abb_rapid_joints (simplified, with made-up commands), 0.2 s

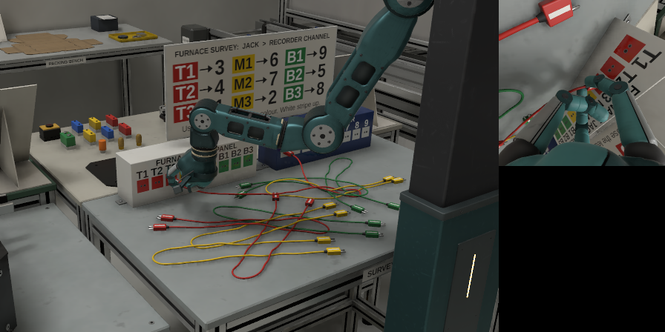R joints -48 20 81 -3 -98 46, 464 307 54, 69 1 -72, 72 1 69, 21, tips 0 30 107, 12 7 153, -11 6 152. Torso joints 783. Base. Camera -836 1017 730, 76 -53 -39, -57 -82 3
MoveAbsJ [-47.9,19.5,80.8,-2.8,-97.8,46.5], v10, fine, tool0;
g_MoveTo 21.3;
Set_thumb [0.0,29.7,106.5];
Set_index [12.3,7.1,152.8];
Set_middle [-11.2,6.5,152.4];
Set_torso [782.8];
Set_base [0.0,0.0,0.0];

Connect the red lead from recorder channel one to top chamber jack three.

MoveAbsJ [-46.8,21.2,78.2,-2.8,-96.7,45.4], v60, fine, tool0;
g_MoveTo 21.5;
Set_thumb [0.0,28.7,104.5];
Set_index [12.2,6.7,152.8];
Set_middle [-13.2,7.5,152.4];
Set_base [0.1,0.0,0.0];
